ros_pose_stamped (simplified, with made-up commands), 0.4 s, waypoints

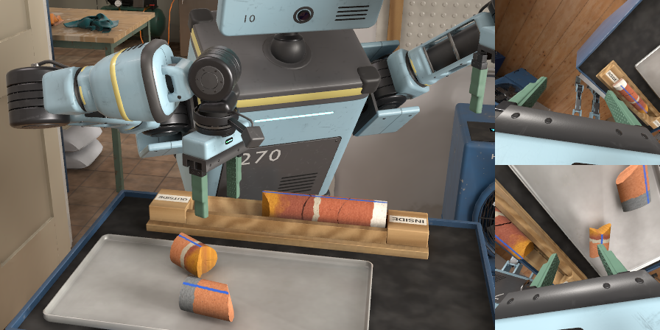R 444 -241 109, 0 1 -100, 59 -80 -1, 73. L 512 234 247, -1 0 -100, 0 -100 0, 110. Base. Camera 1418 -517 614, -87 29 -40, 32 95 0
right_pose: {position: {x: 0.4435, y: -0.2407, z: 0.1094}, orientation: {x: -0.950, y: -0.313, z: 0.001, w: 0.004}}
right_gripper: {position: 0.0729}
left_pose: {position: {x: 0.5115, y: 0.2335, z: 0.2471}, orientation: {x: -1.000, y: 0.000, z: 0.003, w: 0.001}}
left_gripper: {position: 0.1100}
base: {forward: 0.0000, left: 0.0000, turn_left: 0.000}

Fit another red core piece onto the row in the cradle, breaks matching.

right_pose: {position: {x: 0.4635, y: -0.2941, z: 0.0922}, orientation: {x: -0.972, y: -0.237, z: 0.003, w: 0.002}}
left_pose: {position: {x: 0.5116, y: 0.2336, z: 0.2471}, orientation: {x: -1.000, y: 0.000, z: 0.003, w: 0.001}}
